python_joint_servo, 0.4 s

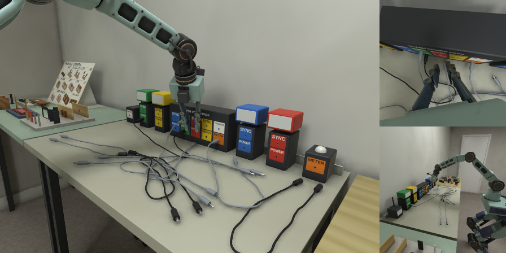R joints 0 43 -10 73 28 46 -47, 735 -12 82, 38 18 -91, 42 -91 -1, 22. Torso joints 223. Base. Camera 115 -565 312, 71 65 -27, 68 -74 2
arm.servo_j([0.004, 0.759, -0.170, 1.268, 0.486, 0.797, -0.827])
arm.gripper.move(0.022)
torso.move(0.223)
base.move(0.000, 0.000, 0.000)

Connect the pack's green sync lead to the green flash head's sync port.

arm.servo_j([0.018, 0.773, -0.159, 1.273, 0.488, 0.778, -0.855])
